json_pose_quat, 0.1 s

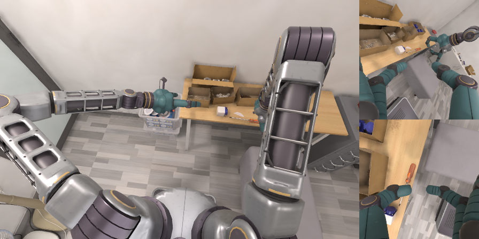R 705 -444 153, 19 -26 -95, -95 -29 -11, 39, tips 0 -35 208, 37 163 207, 0 32 210, -37 163 208. L 652 21 325, 33 -85 -42, -52 -53 66, 76, tips 0 54 232, 37 -164 206, 0 -51 235, -37 -164 206. Camera 44 9 1165, 51 6 -86, 12 -99 0
{"right": {"position": [0.705, -0.444, 0.153], "rotation": [0.049, 0.788, -0.593, 0.157], "gripper": 0.039, "thumb": [0.000, -0.035, 0.208], "index": [0.037, 0.163, 0.207], "middle": [0.000, 0.032, 0.210], "ring": [-0.037, 0.163, 0.208]}, "left": {"position": [0.652, 0.021, 0.325], "rotation": [0.456, 0.827, -0.156, 0.289], "gripper": 0.076, "thumb": [0.000, 0.054, 0.232], "index": [0.037, -0.164, 0.206], "middle": [0.000, -0.051, 0.235], "ring": [-0.037, -0.164, 0.206]}}

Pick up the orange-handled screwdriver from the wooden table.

{"right": {"position": [0.724, -0.437, 0.137], "rotation": [0.058, 0.756, -0.638, 0.132], "gripper": 0.038, "index": [0.037, 0.165, 0.207], "middle": [0.000, 0.032, 0.211], "ring": [-0.037, 0.165, 0.207]}, "left": {"position": [0.647, 0.013, 0.330], "rotation": [0.472, 0.822, -0.140, 0.285]}}
